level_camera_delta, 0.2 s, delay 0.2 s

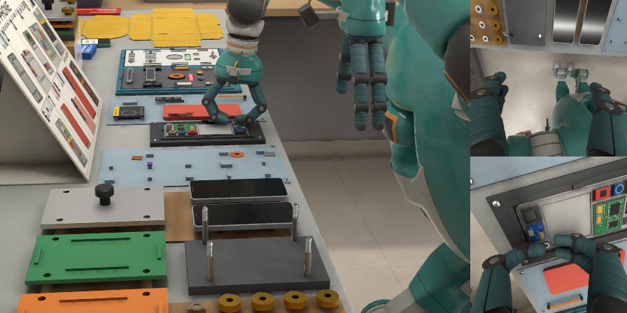R 0 522 1444, -11 99 1, -99 -11 10, 10, tips 0 -12 128, 12 15 131, -12 16 132. L 164 326 999, 0 100 0, -11 0 99, 126, tips 0 75 145, 12 -74 147, -12 -74 147. Base. Camera 526, 0 38 93, 100 -1 0

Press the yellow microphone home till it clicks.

R501512503501500500522t500477513i500500500m500499498 L499500501500500500500 B500500500
